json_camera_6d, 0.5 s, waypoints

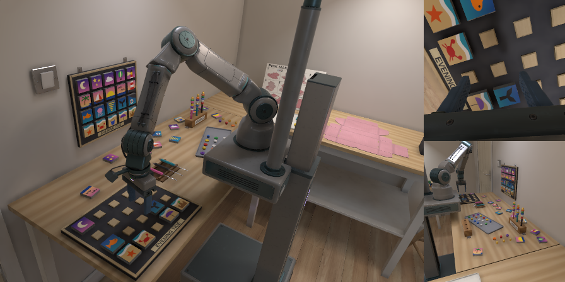R -232 201 915, -10 87 47, -74 -38 55, 70. Base. Camera 1536, 9 -87 -48
{"arm": {"position": [-0.232, 0.201, 0.915], "rotation": [-0.660, 0.297, -0.690, -0.744, -0.384, 0.547], "gripper": 0.070}, "base": [0.000, 0.000, 0.000]}

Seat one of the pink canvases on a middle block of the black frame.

{"arm": {"position": [-0.211, 0.096, 1.089], "rotation": [-0.877, 0.153, -0.456, -0.471, -0.467, 0.749], "gripper": 0.070}, "base": [0.000, 0.000, 0.000]}
